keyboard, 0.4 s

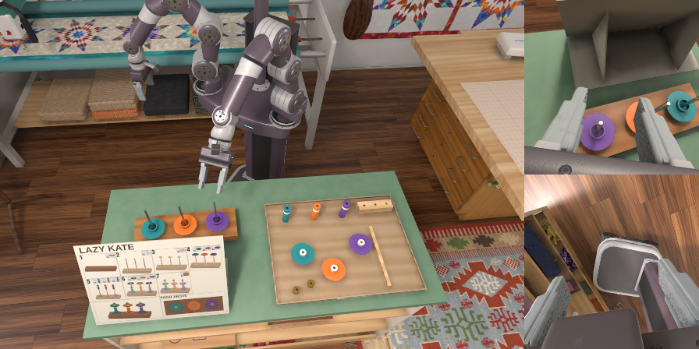R -481 991 1185, 0 100 0, 13 0 99, 94. L -140 890 606, -21 71 -67, -96 -1 28, 50. Base. Camera 2021, 2 80 59, 100 -2 0

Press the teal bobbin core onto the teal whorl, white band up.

L> d45 f25 w9 q7 x3
